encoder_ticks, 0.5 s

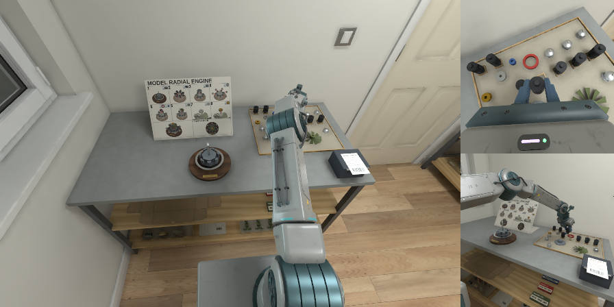R joints 5 74 -34 46 47 31 -18, 859 -249 98, 57 -21 -79, -36 -93 -1, 28. Torso joints 517. Base. Head -5 48. Camera 2 143 767, 67 -6 -74, -9 -100 0
2103,2892,1665,2569,2588,2402,1849,28,517,0,0,2048,1992,2593

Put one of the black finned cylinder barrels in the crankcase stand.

1946,2885,1466,2607,2533,2700,2347,1,518,0,0,2048,1992,2594
